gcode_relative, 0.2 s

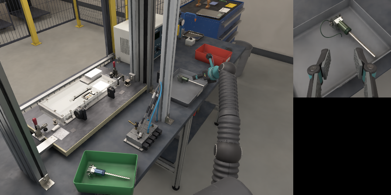R 788 -133 964, 74 24 -62, 24 -97 -8, 40. Camera -245 358 1687, 77 -15 -62, -18 -98 1

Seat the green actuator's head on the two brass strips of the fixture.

G91 G1 X24.3 Y-8.3 Z-16.1 A-0.2 B0.6 C-2.5 S39.7
